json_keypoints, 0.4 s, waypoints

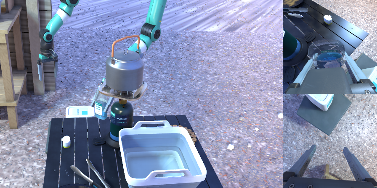R 383 -252 53, 2 2 -100, 98 -19 2, 80. L 429 216 83, 66 10 -74, 15 -99 0, 68. Base. Camera 1346 1171 902, -69 -54 -48, -65 76 8
{"right": {"points": [380.3, -254.3, 172.7, 333.6, -243.0, 51.9, 431.8, -261.7, 53.7]}, "left": {"points": [349.6, 203.1, 172.3, 435.8, 172.0, 83.1, 422.4, 259.0, 83.3]}, "base": [0.0, 0.0, 0.000]}

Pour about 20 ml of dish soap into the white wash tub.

{"right": {"points": [380.1, -254.1, 172.6, 333.5, -242.8, 51.8, 431.8, -261.5, 53.5]}, "left": {"points": [297.1, 255.3, 217.5, 382.5, 228.1, 128.6, 371.0, 305.4, 128.3]}}
